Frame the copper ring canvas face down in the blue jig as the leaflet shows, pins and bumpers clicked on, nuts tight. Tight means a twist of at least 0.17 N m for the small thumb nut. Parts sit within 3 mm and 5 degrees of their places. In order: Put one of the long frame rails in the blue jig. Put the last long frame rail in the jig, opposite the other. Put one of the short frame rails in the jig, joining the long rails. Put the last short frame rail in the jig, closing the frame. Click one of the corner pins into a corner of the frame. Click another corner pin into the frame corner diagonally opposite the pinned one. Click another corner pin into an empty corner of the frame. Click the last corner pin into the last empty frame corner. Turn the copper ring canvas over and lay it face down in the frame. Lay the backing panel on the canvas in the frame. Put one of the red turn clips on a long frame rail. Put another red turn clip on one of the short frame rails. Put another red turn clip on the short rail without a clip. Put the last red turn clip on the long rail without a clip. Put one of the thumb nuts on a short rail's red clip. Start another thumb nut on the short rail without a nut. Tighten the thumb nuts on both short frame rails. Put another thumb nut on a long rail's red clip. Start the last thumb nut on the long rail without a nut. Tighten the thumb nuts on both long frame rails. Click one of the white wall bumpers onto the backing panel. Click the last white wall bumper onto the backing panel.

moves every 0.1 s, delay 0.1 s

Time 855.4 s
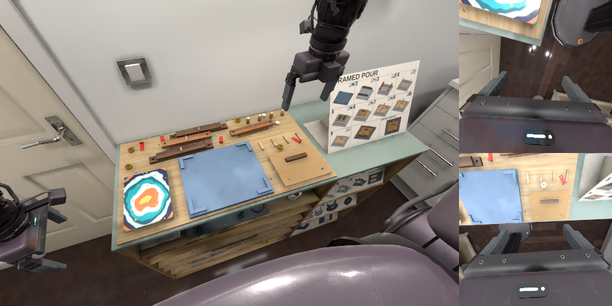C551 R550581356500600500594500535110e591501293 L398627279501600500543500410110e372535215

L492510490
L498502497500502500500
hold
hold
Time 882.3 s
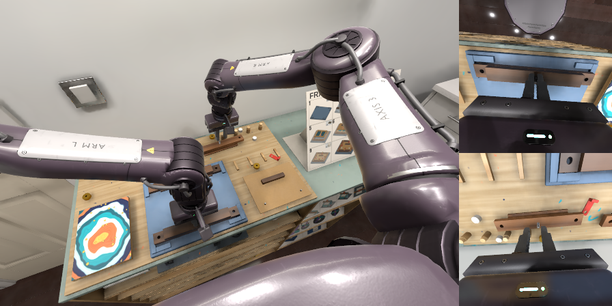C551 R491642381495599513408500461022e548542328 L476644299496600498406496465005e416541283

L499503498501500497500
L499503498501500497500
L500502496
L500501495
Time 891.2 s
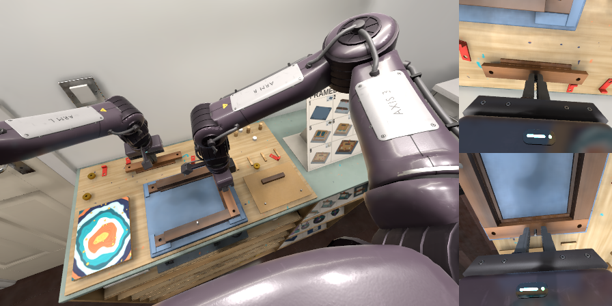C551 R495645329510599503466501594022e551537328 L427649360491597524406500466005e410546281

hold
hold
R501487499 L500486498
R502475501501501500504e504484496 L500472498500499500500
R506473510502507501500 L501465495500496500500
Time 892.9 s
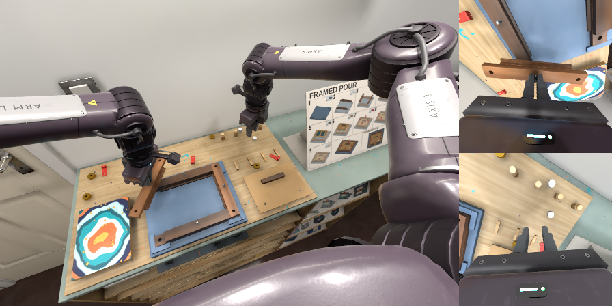C551 R522634384500600510567493574026e570539325 L437632323480598501491499400005e405529274

R523500546502526505500 L508503465500470504500e508496503
R519504538502522504500 L506510476500480503500
R513509527501517503500 L502515488500491501500
R507515515501509502500 L500511495500496500500
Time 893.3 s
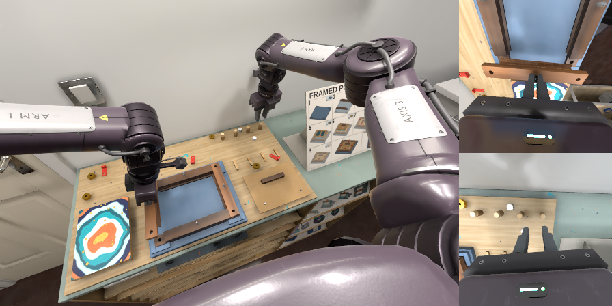C551 R532635404496599512590498543026e562546328 L440633310476597492532500405005e408528275

R502518504501503501500
R500511498 L500499498500500500500
R500503497
L500499498
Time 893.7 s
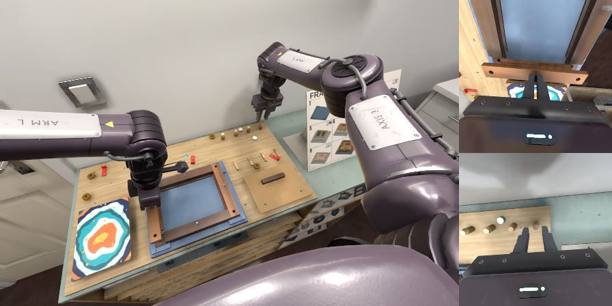C551 R535642409495599512594500535026e557552328 L441637308476597491536500407005e408530276

hold
hold
hold
R500499495 L499500499
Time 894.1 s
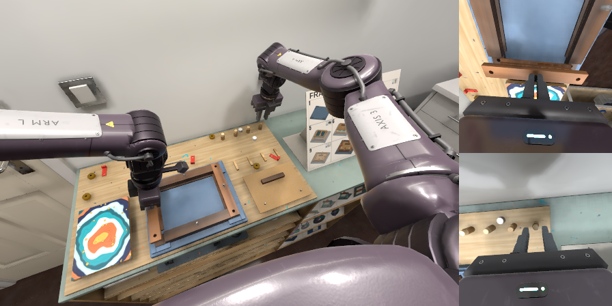C551 R534642409495599513594500535026e556552329 L441637308476597491535500406005e408530276

L499500499
R500498496
hold
hold
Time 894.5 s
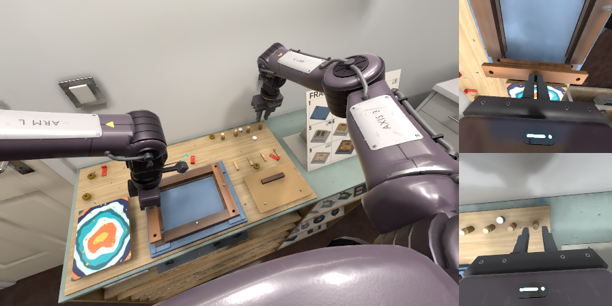C551 R534642409495599513594500535026e557552329 L441637309476597491535500406005e408530276

L497500499504500501500
L496501499507500501500
L498503498505500501500
L499505497
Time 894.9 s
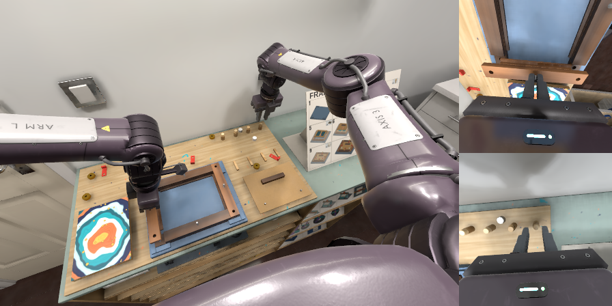C551 R534642409495599513594500535026e557552329 L440637309475597497535506407005e407530275

L500505497
L501503497
L501504498496500501500
L500506500493500502500
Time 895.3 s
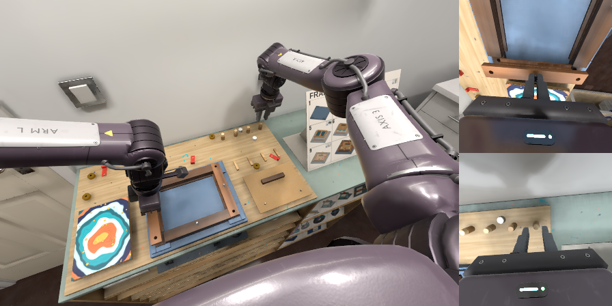C551 R534642409495599513593500535026e557552329 L440640308474597496535506407005e407531276

L500506501494500503500
L500505500497500504500
L501503499499500503500
L501501499
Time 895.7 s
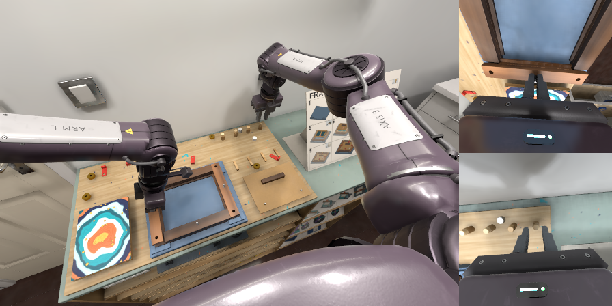C551 R534642409495599513593500535026e557552329 L440642309470595489535500406005e413534280

L500501499502500496500
L499502499504500492500
L498504498503500493500
L498507498
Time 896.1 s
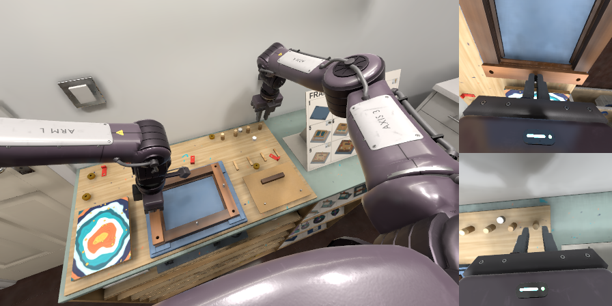C551 R534642409495599513594500535026e557552329 L440643309475596491535501406005e409534278

hold
hold
hold
hold
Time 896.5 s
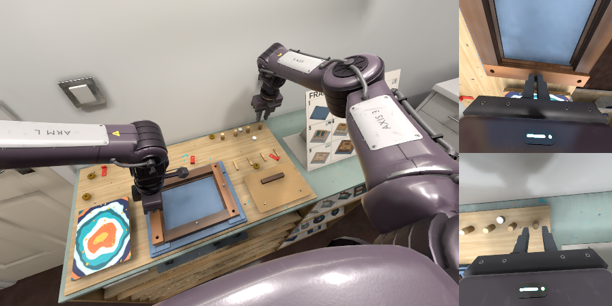C551 R534642409495599513593500535026e557552329 L440644309477597492535500406005e407535278

L499495498
L499486498e502490498
L499480498
L499480498
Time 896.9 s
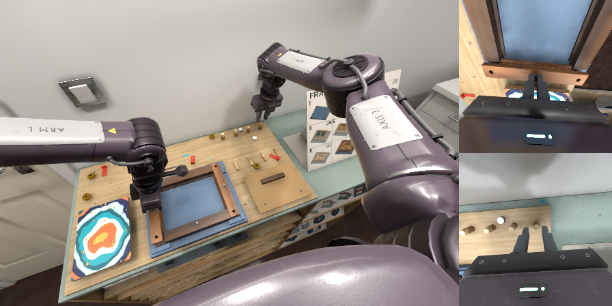C551 R534642409495599513593500536026e557552329 L440640309477597492535501406005e408533277

L500488498
L500496499
hold
hold
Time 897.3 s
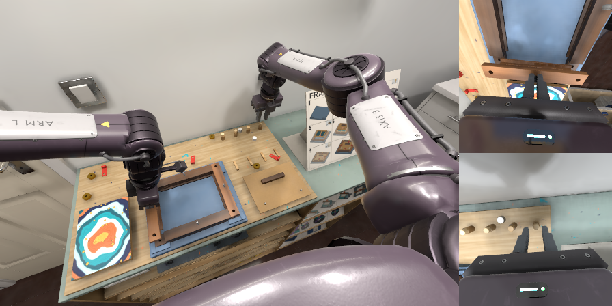C551 R534642409495599513594500535026e557552329 L440636309477597492535501406005e407529275

L499501497503499501500
L498503496507499501500
L499505497
L499506498502500499500
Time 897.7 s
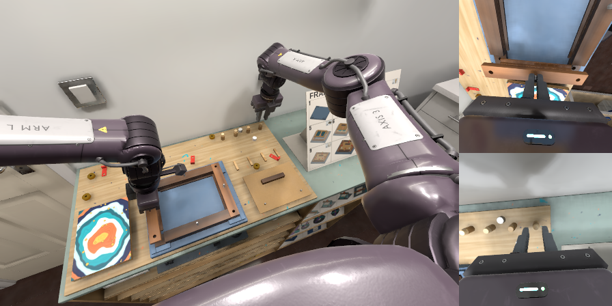C551 R534642409495599513594500535026e557552329 L440638308476597498536507407005e406530275

L500505497
L500503497499500500500
L501504498496500501500
L500506499493500502500
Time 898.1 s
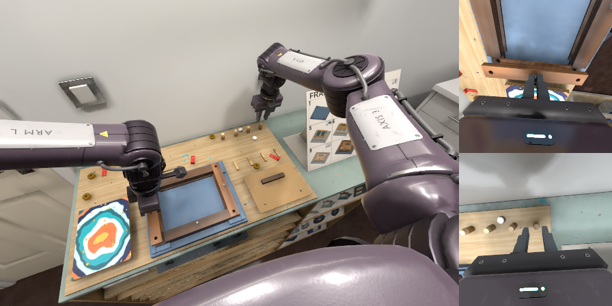C551 R534642409495599513593500535026e557552329 L440640308477597497536506407005e405531275

L500506500494500504500
L501505500497500505500
L502502500
L502501499
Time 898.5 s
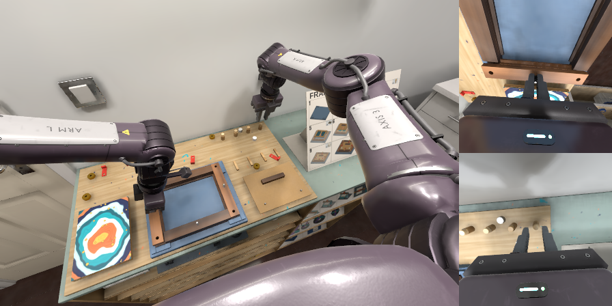C551 R534642409495599513593500535026e557552329 L441643308471595490536501407005e411534279

L500501499502500495500
L499503499503500492500
L498505498502499494500
L498506498501500498500
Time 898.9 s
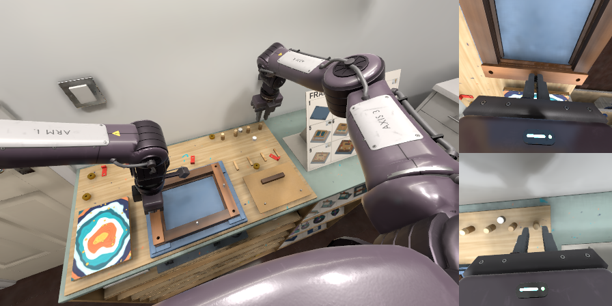C551 R534642409495599513594500535026e557552329 L441644309478597492536501407005e408534278

hold
hold
hold
L499500498
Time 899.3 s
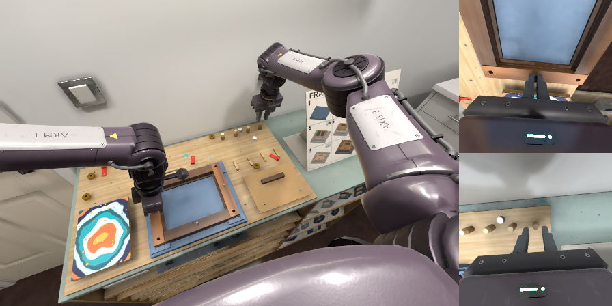C551 R534642409495599513593500535026e557552329 L440645308479597493536501407005e406535277

R499499497
R500506497
R500514497
R500516497
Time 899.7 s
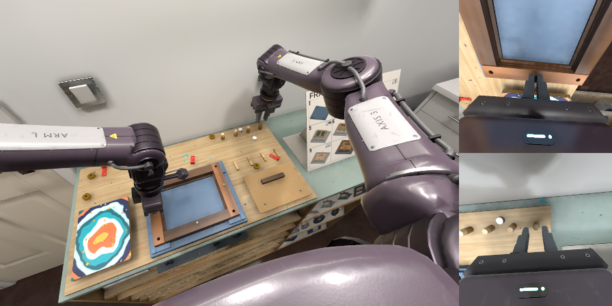C551 R534644409495599513593500536026e557553329 L440645309479597493536501407005e407535277

R500514497
R500507496
R500501496
hold
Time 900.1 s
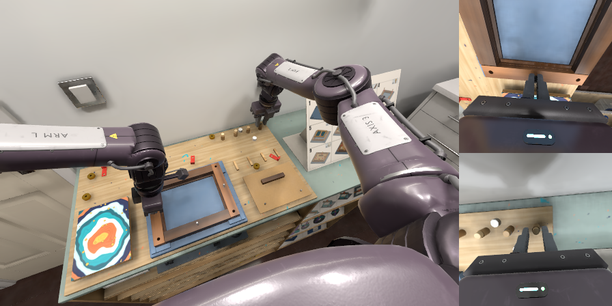C551 R534649409495599513593500536026e555557329 L440645308479597492536501407005e407535277

R500499496500500500474 L499499499500500500517
hold
hold
hold
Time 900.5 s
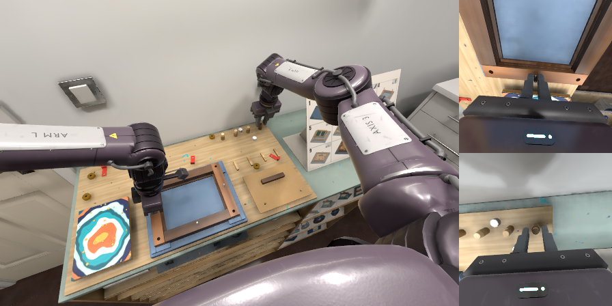C551 R534650409495599513593500536026e555557329 L440645309479597492536500407015e406535277

hold
hold
L500500498
hold
hold
